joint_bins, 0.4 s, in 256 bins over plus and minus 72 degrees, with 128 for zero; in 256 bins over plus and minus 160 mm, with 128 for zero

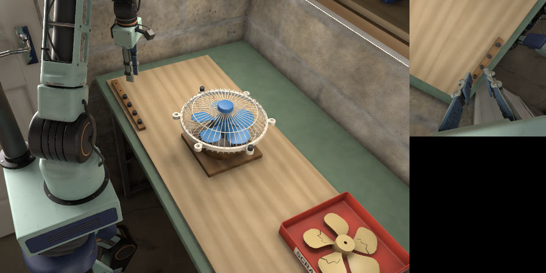R joints -55 29 1 101 0 50 96, 312 406 168, 0 0 -100, -64 -76 0, 30. Torso joints 393. Base. Camera 7 -619 913, 36 61 -70, 88 -47 5

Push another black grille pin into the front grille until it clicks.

122 146 131 120 124 117 124 56 128 128 128 128
